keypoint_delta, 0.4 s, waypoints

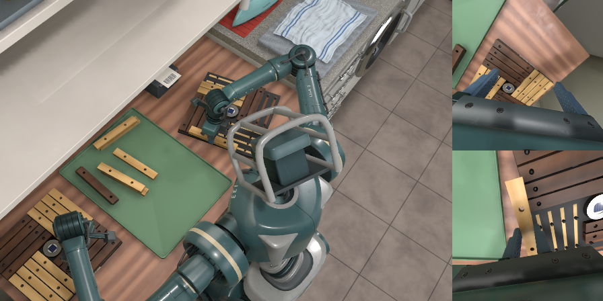R 48 1473 931, -1 100 0, 40 0 92, 25. L -299 1342 453, 0 100 0, -18 0 -98, 110. Base. Camera 2399, 5 86 51, 100 -6 0

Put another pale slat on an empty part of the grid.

R580511528512500523489500477 L500500500500500500500500500 B500500500
